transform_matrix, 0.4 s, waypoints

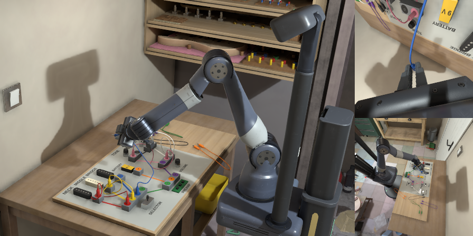R 606 95 168, 72 -45 -53, -10 68 -72, 10. Base. Camera -272 1505 1035, 37 -82 -43, -90 -43 5
matrix: -0.688 -0.102 0.718 0.606 -0.573 0.683 -0.453 0.095 -0.444 -0.723 -0.528 0.168; gripper: 0.010
base: 0.000 0.000 0.000

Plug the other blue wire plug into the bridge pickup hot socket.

matrix: -0.472 -0.236 0.850 0.599 -0.857 0.347 -0.380 0.100 -0.206 -0.908 -0.366 0.167; gripper: 0.000
